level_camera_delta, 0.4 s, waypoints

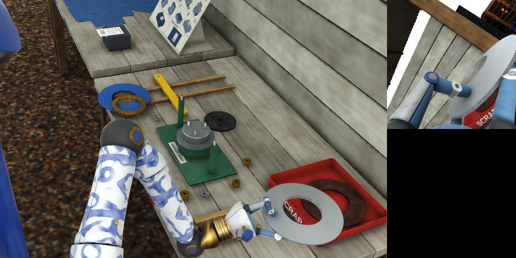R 272 812 783, 89 -39 23, 38 92 10, 123, tips 0 25 108, 67 61 142, -69 60 141. Base. Camera 1063, 4 61 79, 100 -6 0

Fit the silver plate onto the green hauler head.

R499496501501500496485t500507479i496478508m503479507 B496528500
